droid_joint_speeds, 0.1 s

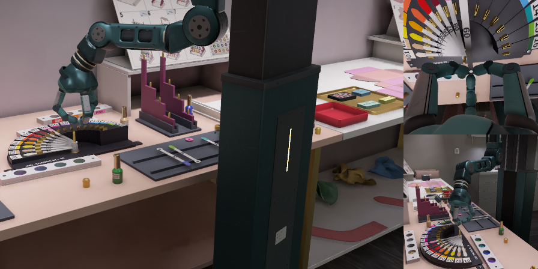R joints -21 -7 94 16 -50 154, 369 133 86, 0 0 -100, -76 -65 0, 10, tips 0 -13 136, 12 7 136, -11 7 136. Torso joints 835. Base. Camera -746 1039 564, 58 -74 -33, -78 -63 4

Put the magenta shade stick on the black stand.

[-0.02, 0.04, -0.04, -0.04, 0.00, 0.07, 1.00, 0.000, 0.000, 0.000, 0.000, 0.000, 0.000, 0.000, 0.000, 0.000, 0.000, 0.000, 0.000, 0.00]
